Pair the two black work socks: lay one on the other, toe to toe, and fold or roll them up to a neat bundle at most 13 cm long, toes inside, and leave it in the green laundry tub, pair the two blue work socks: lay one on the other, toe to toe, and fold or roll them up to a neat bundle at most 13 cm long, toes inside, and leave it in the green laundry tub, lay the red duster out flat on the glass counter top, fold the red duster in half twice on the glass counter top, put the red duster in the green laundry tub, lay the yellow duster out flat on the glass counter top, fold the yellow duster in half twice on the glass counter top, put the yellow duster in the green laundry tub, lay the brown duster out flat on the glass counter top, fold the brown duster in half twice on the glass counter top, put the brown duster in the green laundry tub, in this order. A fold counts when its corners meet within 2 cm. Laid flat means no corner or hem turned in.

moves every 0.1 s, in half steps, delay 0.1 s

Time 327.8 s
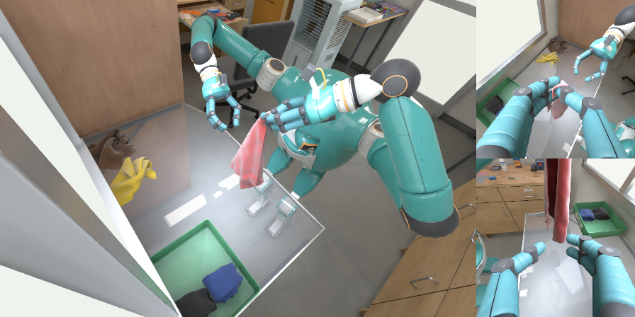C551 R507621381542553426416493446032t500475645i512525646m488524647e482599498 L527583346426564521530503595000t500504645i512499647m488500646e612597300

L500500500500480500500
L500498500500484500500
L500500500500490500500
hold
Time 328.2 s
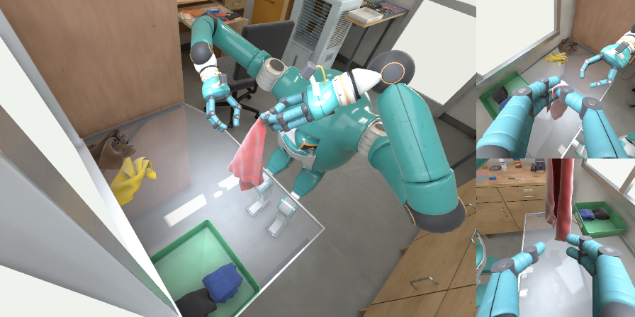C551 R507621381542553426416493446032t500475645i512525646m488524647e482599498 L527582346424564509514503599000t500504645i512499647m488500646e612593301

hold
hold
hold
hold
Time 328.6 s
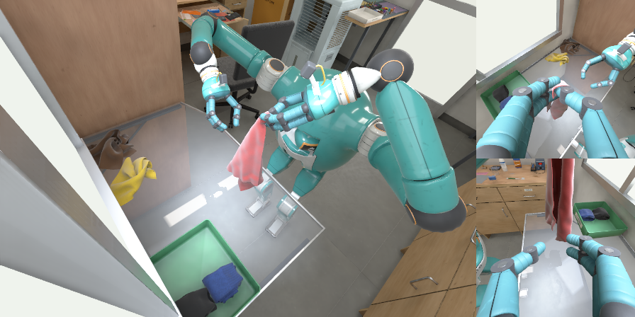C551 R507621381542553426416493446032t500475645i512525646m488524647e482599498 L527582346424564508513503599000t500504645i512499647m488500646e612593301

hold
hold
hold
hold
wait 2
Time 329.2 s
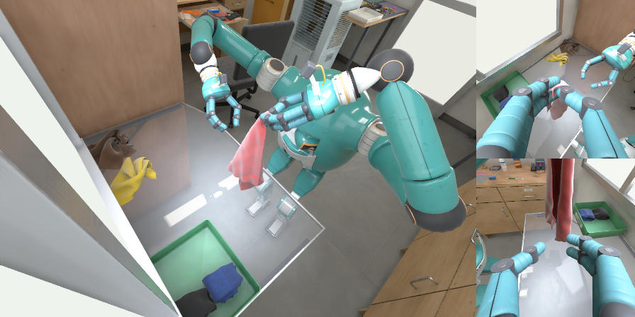C551 R507621381542553426416493446032t500475645i512525646m488524647e482599498 L527582346424564508513503599000t500504645i512499647m488500646e612594301

hold
hold
hold
hold
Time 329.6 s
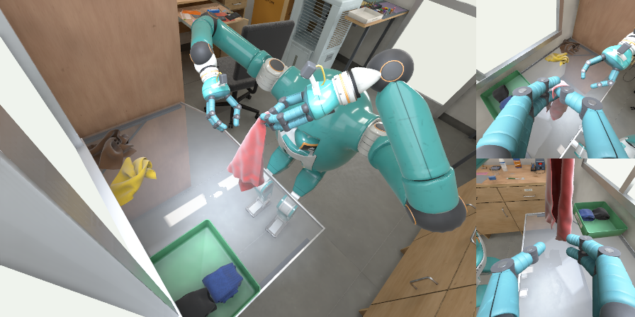C551 R507621381542553426416493446032t500475645i512525646m488524647e482599498 L527582346424564508513503599000t500504645i512499647m488500646e612594301

hold
hold
hold
hold
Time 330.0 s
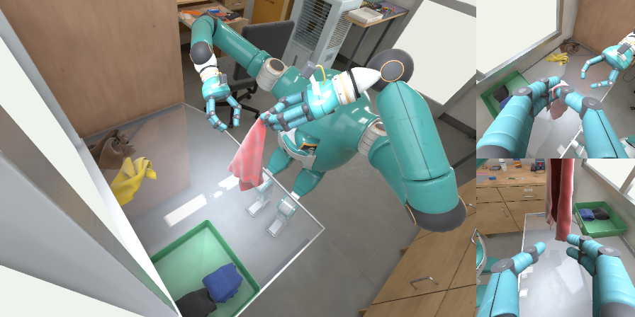C551 R507621381542553426416493446032t500475645i512525646m488524647e482599498 L527582346424564508513503599000t500504645i512499647m488500646e612594301

hold
hold
hold
hold
hold
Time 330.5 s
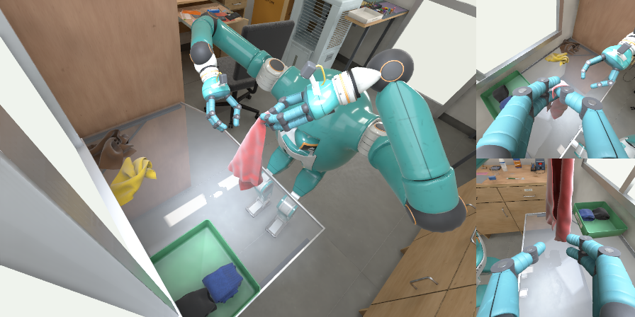C551 R507621381542553426416493446032t500475645i512525646m488524647e482599498 L527582346424564508513503599000t500504645i512499647m488500646e612594301

hold
hold
hold
hold
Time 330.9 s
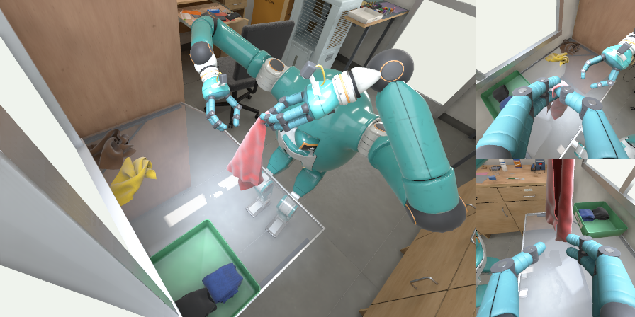C551 R507621381542553426416493446032t500475645i512525646m488524647e482599498 L527582346424564508513503599000t500504645i512499647m488500646e612594301

hold
R513502487497500506500t500504500i500496500m500496500
R525506474494500511500i500495500m500495500
R532506470494500514500t500502500i500499500m500498500
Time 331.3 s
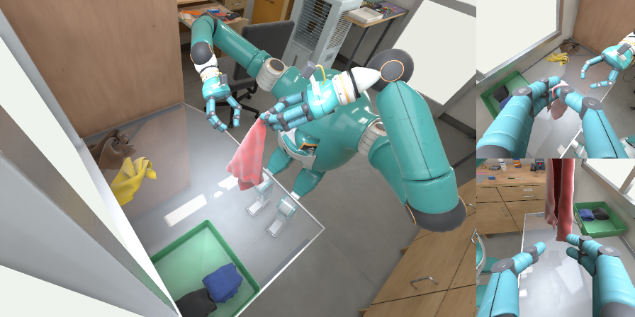C551 R508621380541553426416491447030t500476645i512524647m488524647e482599497 L527582346424564508513503599000t500504645i512499647m488500646e612594301

R530506470494500514500t500508497i500494498m500493498
R528508472493500513500t500502499i500498499m500498499
R527510473494500511500t500506499i500495499m500495499
R520510474496500507500t500497502i500501501m500502501
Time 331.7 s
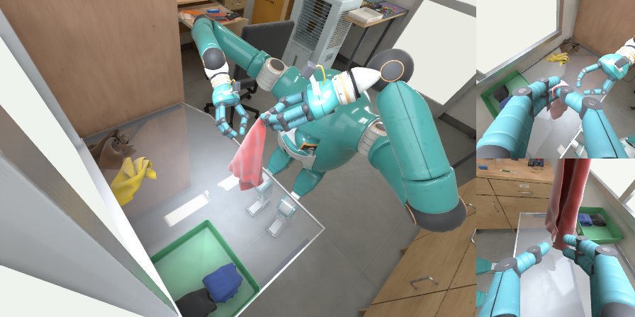C551 R514623374536553424418480447018t500483644i512519645m488518646e478599491 L527582346424564508513503599000t500504645i512499647m488500646e612593301

R515512476
R513514476
R511514477
R510516479
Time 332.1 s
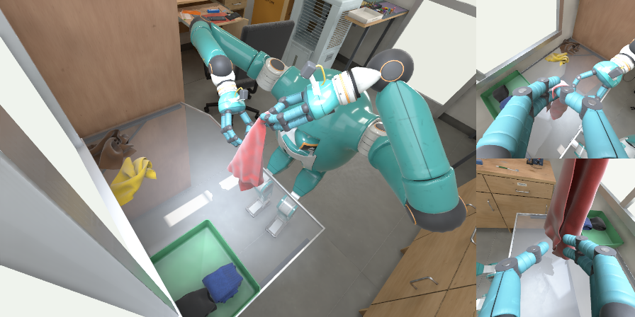C551 R518625368535553423418477447022t500480646i512519646m488519646e475599483 L527582346424564508513503599000t500504645i512499647m488500646e612593301

R508514480
R506508486
hold
hold
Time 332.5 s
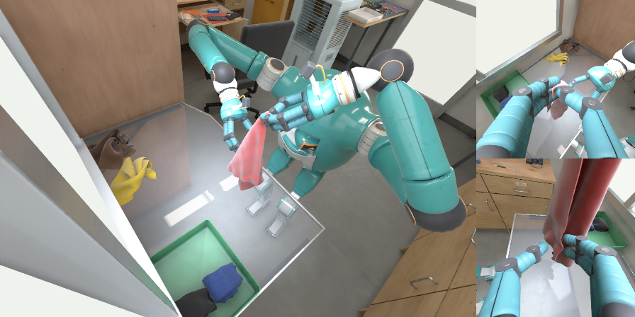C551 R520628364535553423418477447022t500480646i512519646m488519647e474600479 L527582346424564508513503599000t500504645i512499647m488500646e612593301

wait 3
Rt500506500i500496500m500495500
R499502499
R497502497t500506500i500496500m500495500
Rt500506500i500496500m500495500
